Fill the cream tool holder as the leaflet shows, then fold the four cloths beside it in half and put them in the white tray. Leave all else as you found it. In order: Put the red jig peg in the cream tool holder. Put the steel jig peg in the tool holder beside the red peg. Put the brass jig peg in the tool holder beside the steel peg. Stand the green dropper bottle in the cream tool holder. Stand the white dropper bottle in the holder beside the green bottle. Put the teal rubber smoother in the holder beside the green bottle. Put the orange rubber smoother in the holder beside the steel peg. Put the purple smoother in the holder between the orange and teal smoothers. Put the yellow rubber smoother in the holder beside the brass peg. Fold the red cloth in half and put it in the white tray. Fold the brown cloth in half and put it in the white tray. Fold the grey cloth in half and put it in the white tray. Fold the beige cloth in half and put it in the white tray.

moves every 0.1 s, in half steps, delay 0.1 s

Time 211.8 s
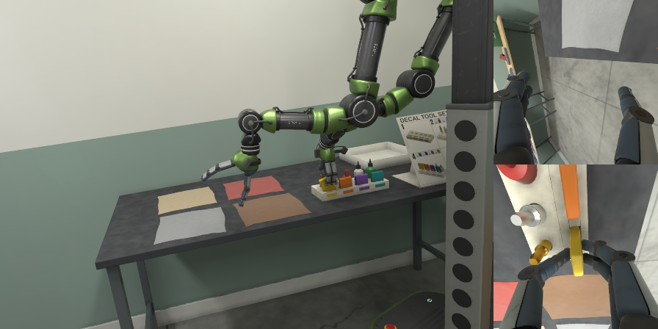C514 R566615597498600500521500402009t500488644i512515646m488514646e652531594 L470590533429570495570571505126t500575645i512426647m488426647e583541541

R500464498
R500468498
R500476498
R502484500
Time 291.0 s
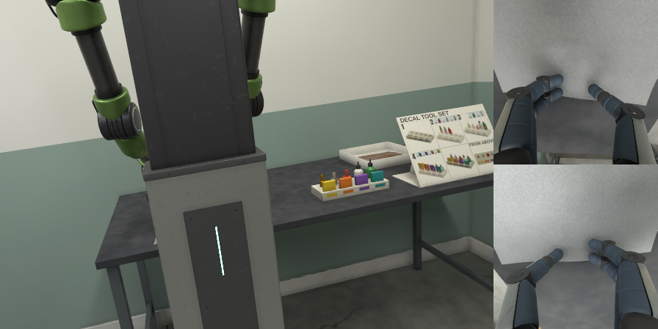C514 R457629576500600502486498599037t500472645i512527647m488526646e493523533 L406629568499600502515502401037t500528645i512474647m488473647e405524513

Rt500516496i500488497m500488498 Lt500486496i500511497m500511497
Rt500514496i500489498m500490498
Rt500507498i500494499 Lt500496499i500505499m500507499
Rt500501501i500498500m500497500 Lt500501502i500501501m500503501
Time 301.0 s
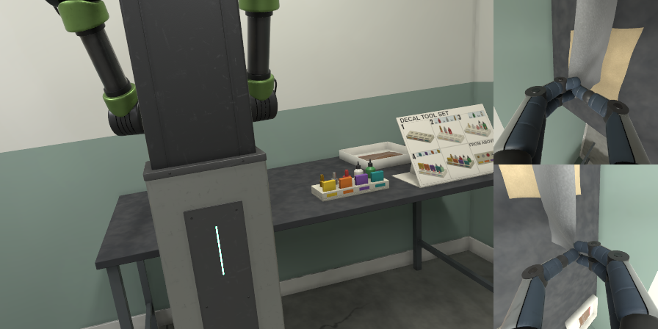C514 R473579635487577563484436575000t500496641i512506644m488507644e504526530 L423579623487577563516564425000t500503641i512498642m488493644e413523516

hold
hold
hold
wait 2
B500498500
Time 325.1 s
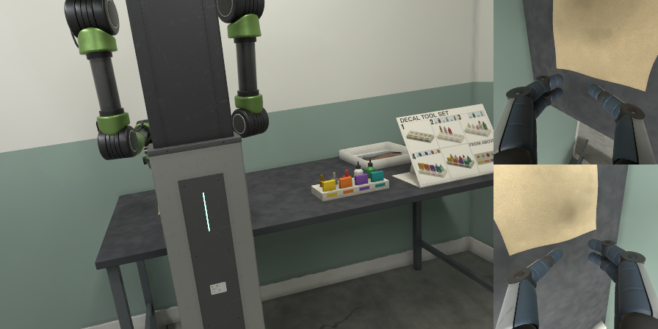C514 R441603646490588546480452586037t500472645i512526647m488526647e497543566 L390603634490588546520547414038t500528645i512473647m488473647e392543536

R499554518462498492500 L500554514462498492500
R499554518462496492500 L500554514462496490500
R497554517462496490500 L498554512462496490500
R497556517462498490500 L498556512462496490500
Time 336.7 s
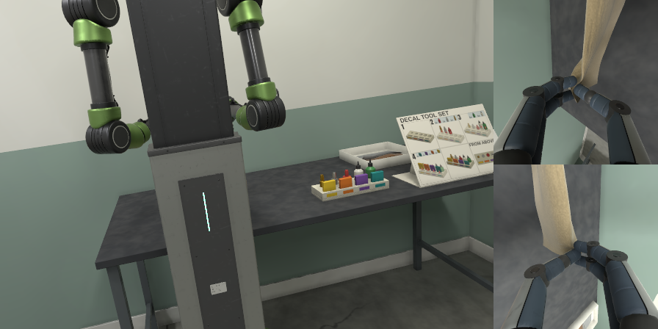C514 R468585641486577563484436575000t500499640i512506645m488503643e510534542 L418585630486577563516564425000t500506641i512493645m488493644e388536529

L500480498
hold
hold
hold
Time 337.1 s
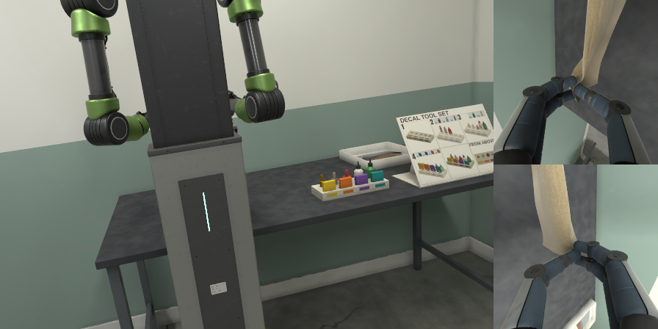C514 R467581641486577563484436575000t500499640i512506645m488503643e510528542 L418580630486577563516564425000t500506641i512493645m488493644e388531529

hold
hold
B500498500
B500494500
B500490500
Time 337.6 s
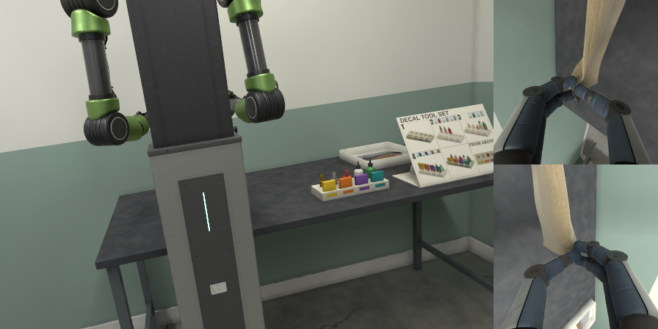C514 R468580641486577563484436575000t500499640i512506645m488503643e510529542 L418580630486577563516564425000t500506641i512493645m488493644e389531529

B500485500
B501480500
B501475500
B500471500
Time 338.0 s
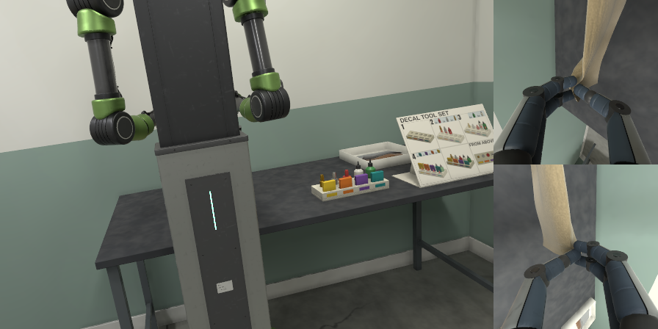C514 R473580642487577563483436575000t500499640i512506645m488503643e516529543 L423580631487577563517564425000t500506641i512493645m488493644e394531530

B500467500
R504498497 B501462500
B501458499
B501455499
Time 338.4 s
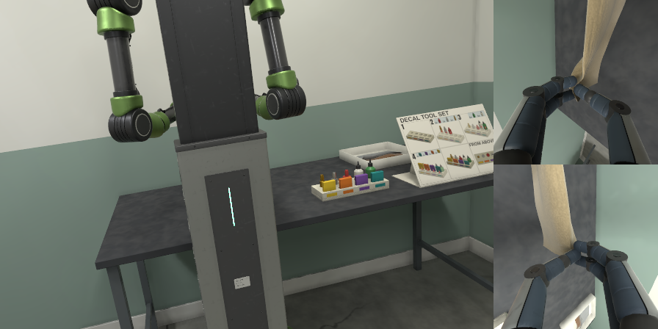C514 R487580646486577563484436575000t500499640i512506645m488503643e530529547 L437580634486577563517564425000t500506641i512493645m488493644e408531534

B501452500
B501448500
B501444500
B501442500
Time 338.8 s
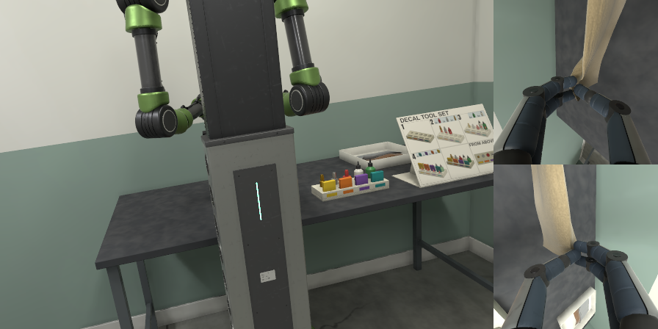C514 R507580650486577563484436575000t500499640i512506645m488503643e550529551 L457580639487577563516564425000t500506641i512493645m488493644e428531538

B501439500
B501437499
B501435499
B501433500
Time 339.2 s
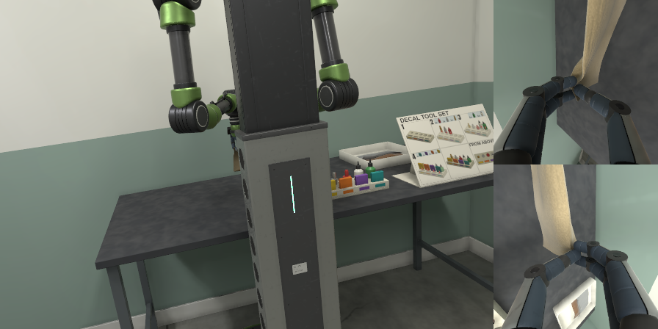C514 R532580656487577563484436575000t500499640i512506645m488503643e575529557 L482580645487577563516564425000t500506641i512493645m488493644e453531544

B501431500
B501430500
B501430500
B502429500
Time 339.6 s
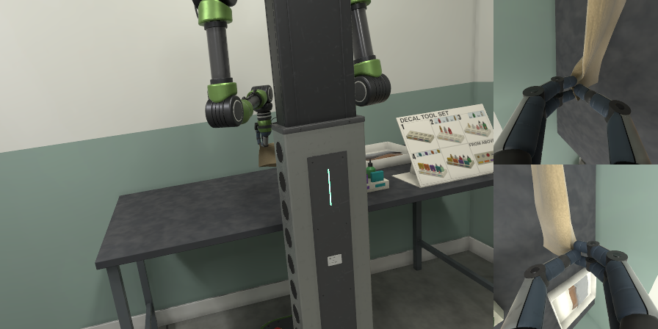C514 R561580663487577563484436575000t500499640i512506645m488503643e603529564 L511580652487577563516564425000t500506641i512493645m488493644e482531551

B502429499
B501429499
B501429500
B501430500
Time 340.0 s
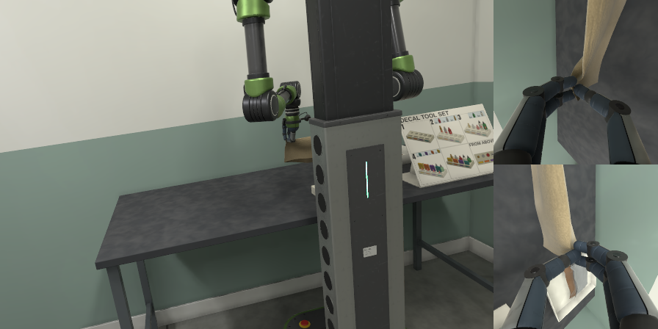C514 R591580670487577563484436575000t500499640i512506645m488503643e633529571 L541580659487577563516564425000t500506641i512493645m488493644e511531558

B501431500
B501433499
B502434500
B501436500
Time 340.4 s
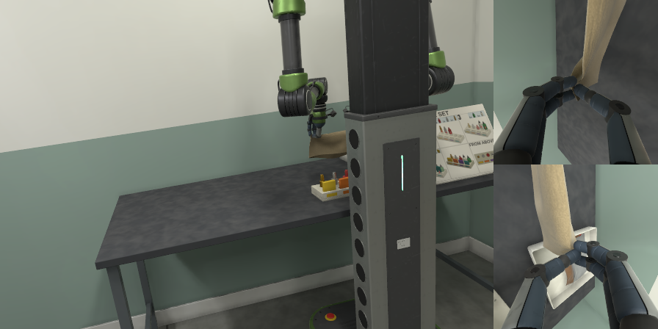C514 R620580677486577563484436575000t500499640i512506645m488503643e662529577 L570580666487577563516564425000t500506641i512493645m488493644e540531565

B501438500
B501441499
B501444500
B501448500
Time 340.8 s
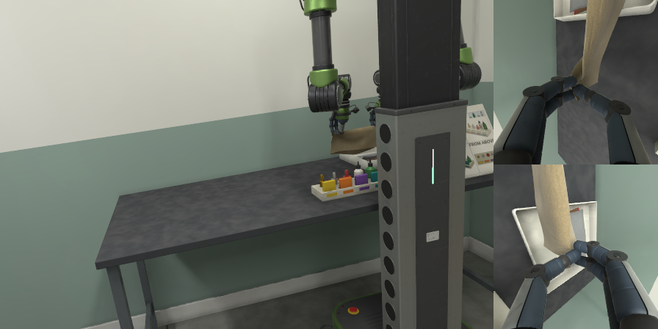C514 R646580683487577563484436575000t500499640i512506645m488503643e688529583 L596580672487577563516564425000t500506641i512493645m488493644e566531571

B501451500
B501454500
B501457500
B501462500
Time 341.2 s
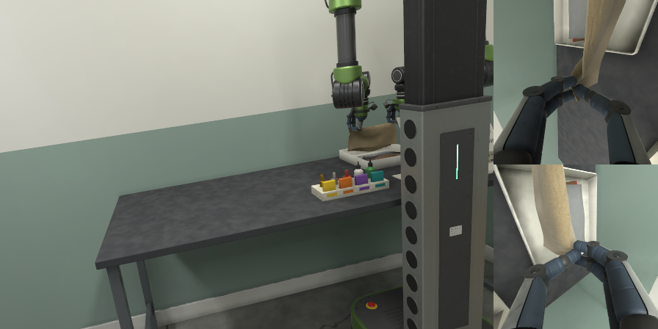C514 R667580688487577563484436575000t500499640i512506645m488503643e709529588 L617580677487577563516564425000t500506641i512493645m488493644e587531576

B500466499
B500470499
B501474500
B501479500
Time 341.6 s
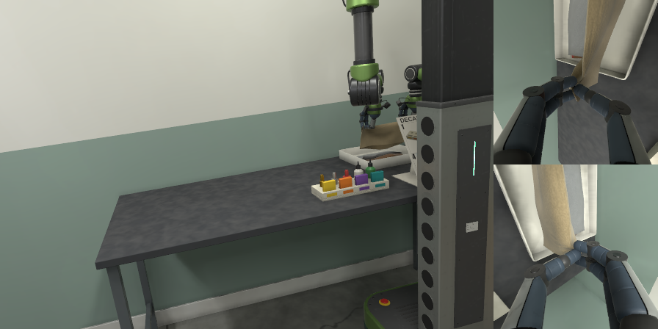C514 R682580691487577563484436575000t500499640i512506645m488503643e723529591 L632580680487577563516564425000t500506641i512493645m488493644e602531579

B500484500
B500489500
B500493500
hold
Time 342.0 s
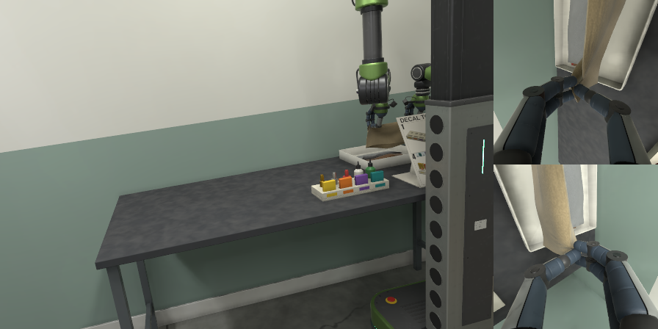C514 R689580693487577563484436575000t500499640i512506645m488503643e731529593 L639580682487577563516564425000t500506641i512493645m488493644e609531581

hold
hold
hold
hold
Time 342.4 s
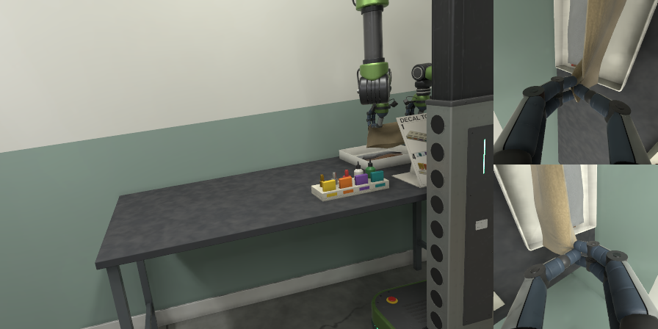C514 R689580693487577563484436575000t500499640i512506645m488503643e731529593 L639580682487577563516564425000t500506641i512493645m488493644e609531581

hold
hold
hold
R500506498498500498500 L499506496498500498500
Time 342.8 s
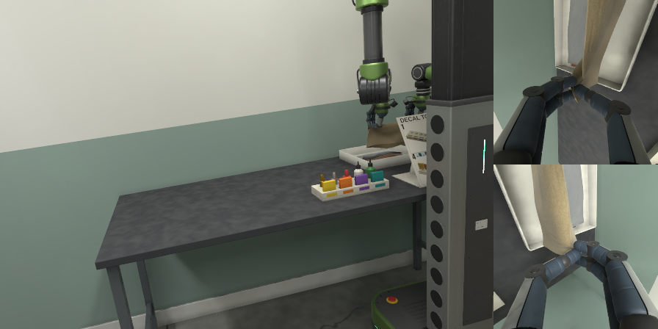C514 R689580693487577563484436575000t500499640i512506645m488503643e731529593 L639580682487577563516564425000t500506641i512493645m488493644e609531581

R498514498494500499500 L499514496494500499500
R497524496489500498500 L497524496489500498500
R497530496485498497500 L497532496486498499500
R500538498483498497500 L497536496483498497500
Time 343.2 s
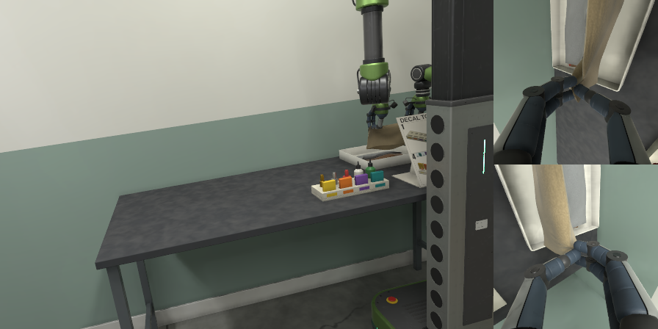C514 R689582692487579560484438577000t500499640i512506645m488503643e731529595 L639582681487579560516562423000t500506641i512493645m488493644e610531582

R500540498483498495500 L497540496481498497500
R500542498483500495500 L497542496481500495500
R499542496481500495500 L499542496481500495500
R499542494481500497500 L499544494481500495500
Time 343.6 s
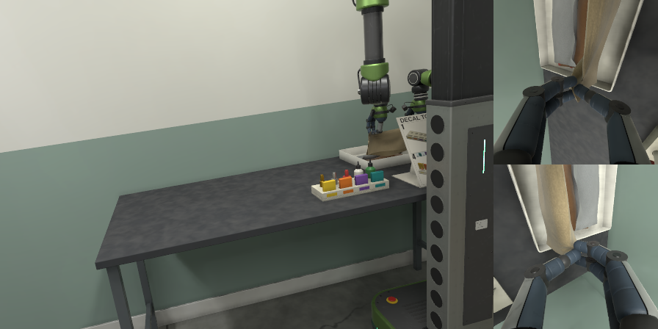C514 R689590692489585552481447583000t500499640i512506645m488503643e728530599 L639589681488585552518553417000t500506641i512493645m488493644e612531586

R501542494481500497500 L501542494483500495500
R502540487483500497500 L502540487483500497500
R503538483483500495500 L503538483483500497500
R503538481485500497500 L503538481485500497500
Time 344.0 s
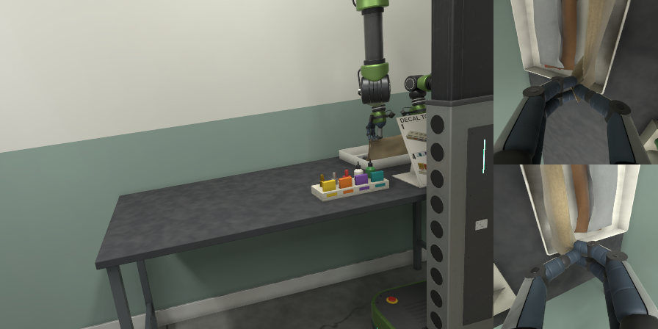C514 R689597691491590542481457588000t500499640i512506645m488503643e726531604 L639597680491590542520543412000t500506641i512493645m488493644e614531591

R504536487487500496500t500514492i500484492 L501538486487500496500
R500530502487500498500 L498530502489500498500
R496522521489500498500 L496522521489500498500
R492516536491500497500 L492516534491500497500
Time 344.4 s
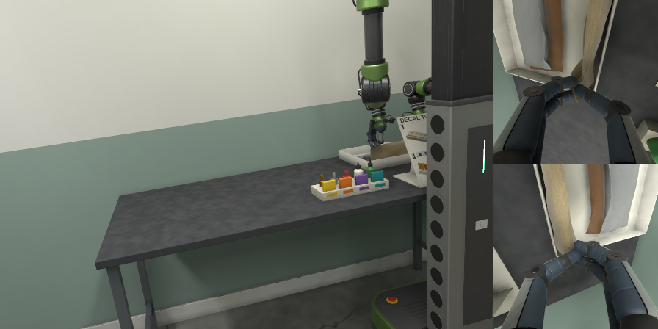C514 R690604689493594534480465591000t500499640i512506645m488503643e724531608 L640604678492594534520535409000t500506641i512493645m488493644e615531594

R491514540491500497500 L489514541491500497500
R491514540 L489514541492500499500
R491516538494500499500 L491516538494500499500m500515493
R492520536494500499500 L492520536494500499500
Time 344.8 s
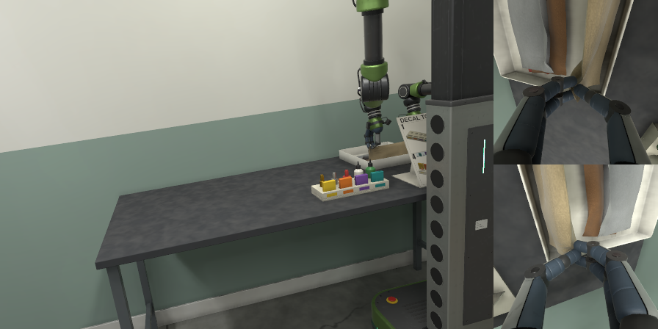C514 R688607696494595529479470593000t500499640i512506645m488503643e720531617 L638607685494595529521530407000t500506641i512493645m488493644e617530603

R492522534492500499500 L492522534494500499500
R492524534493500497500 L492524534494500499500
R492526534493500497500 L491526532494500499500
R494528534493500497500 L491528532493500497500
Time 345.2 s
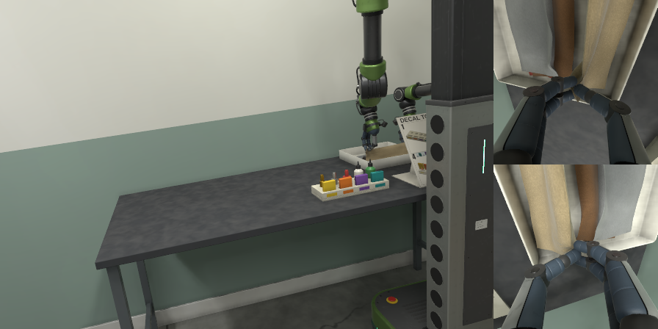C514 R687611702494597525479474594000t500499640i512506645m488503643e716530627 L637611691494597525521526406000t500506641i512494645m488493644e618529612

R493528532494500499500 L491528532493500497500
R493526532494500499500 L491526532491500497500
R493526532494500499500 L493526532
R493526532494500499500 L492526534494500499500
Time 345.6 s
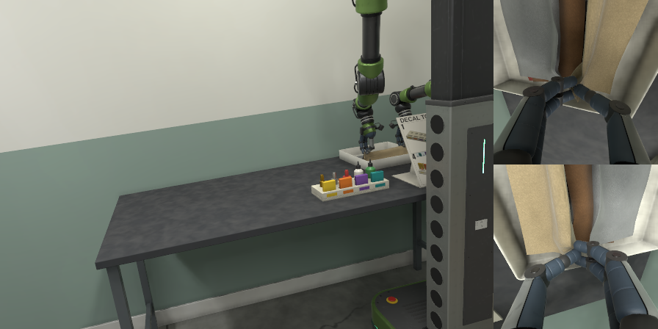C514 R685616708496598521479478595000t500499640i512506645m488503643e713528637 L635616697496598521521521405000t500506641i512494645m488493644e620525623

R492526534494500499500 L492526534494500499500
R491520532494500499500 L492520534494500499500
R493514530 L493514528
R494508523496500499500 L494508523
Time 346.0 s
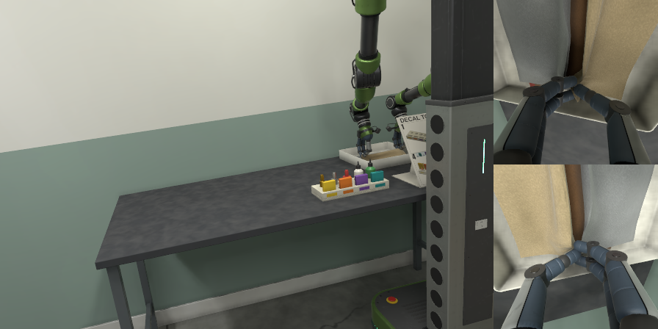C514 R684621714496598517479482596000t500499640i512506645m488503643e709523649 L634621703496598517521517404000t500506641i512494645m488493644e621519637

R497504517 L495504515498500500500
hold
hold
hold
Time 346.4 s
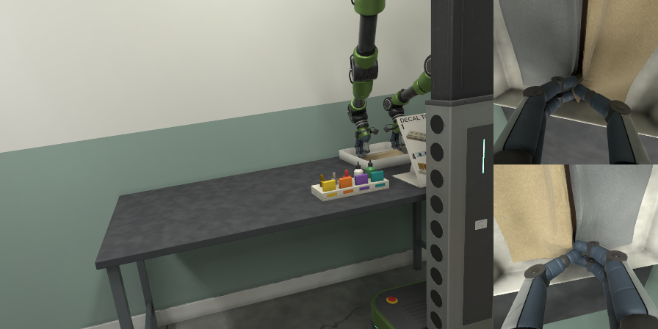C514 R683622718497599515479484596000t500499640i512506645m488503643e706520656 L633622707496599516521516404000t500506641i512494645m488493644e622513646

hold
hold
hold
R499498504t500512493i500486493m500490495 L499498504t500486493i500513494m500513494
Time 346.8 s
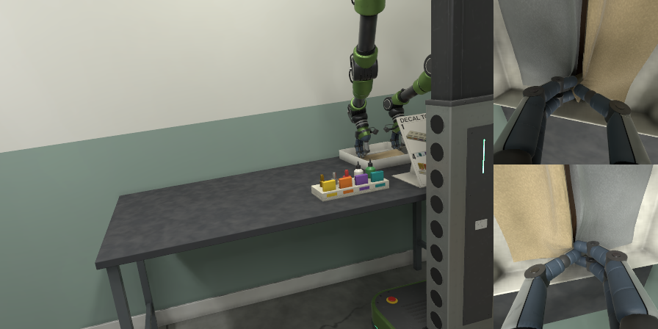C514 R683622718497599515479484596000t500499640i512506645m488503643e706520656 L633622707496599515521516404000t500506641i512494645m488493644e622513646

R498498511t500502499i500494497m500498499 L497498509t500495498i500504498m500504498
R497498515t500486504i500508501m500511502 L496494511t500509503i500492501m500492501
R496498513t500486505i500508502m500510503 L495494507t500511504i500490502m500491502
R496498511t500480504i500516502m500516503 L497494505t500519504i500484502m500484502
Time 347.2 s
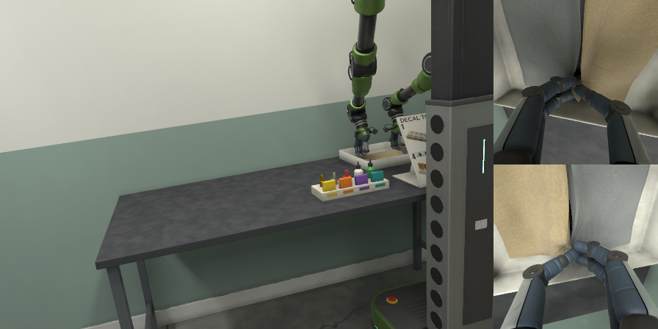C514 R683622720497599515479484596000t500493642i512508645m488507644e705518659 L633622709496599515521516404002t500509643i512491645m488490645e622509651

R497496509t500487502 Lt500512502i500489501m500489501
R499496504 Lt500506500i500494500m500494500
L499496494m500499500
hold
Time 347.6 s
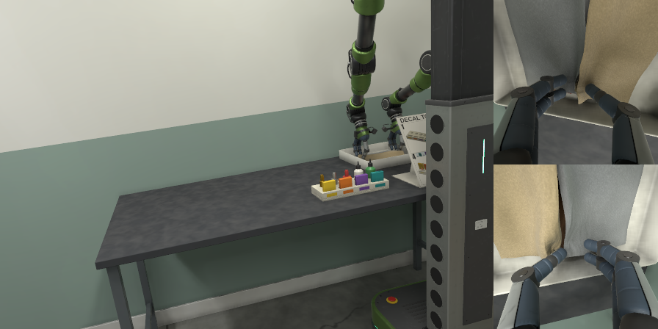C514 R682622722497599515479484596026t500477645i512521647m488521647e704516662 L633622710496599515521516404027t500523645i512478646m488478646e622507653

hold
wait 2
R500494498502500502500 L500496498504500499500
R500490498504500501500 L498494500508500501500
R500486498506500501500 L496494503513500502500
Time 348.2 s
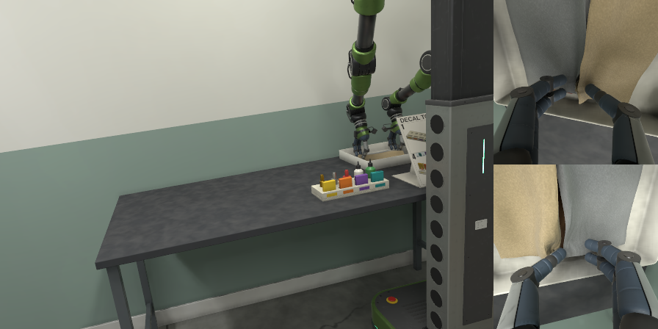C514 R682622722496599516479484596027t500477645i512522647m488521647e704516662 L633622710496599516521517404027t500523645i512478646m488479646e622507653

R500484498508500501500 L497494507515500503500
R500480500511500502500 L497494509517500503500
R500480500511500502500 L496494513519500503500
R500480502511500502500 L495490517519500505500
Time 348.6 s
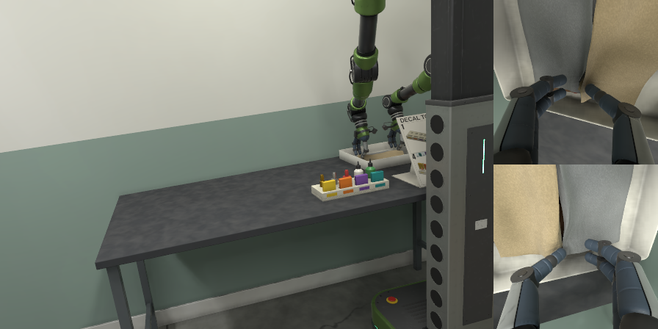C514 R682619722495598521479479595027t500477646i512522647m488521647e706520656 L632621712495597525521525406027t500523645i512478646m488479646e621515644

R498480502513500502500 L495486519519500505500
R498480502513500502500 L497480515517500505500
R498478500513500504500 L497476509515500503500
R500478500511500504500 L499470504511500502500
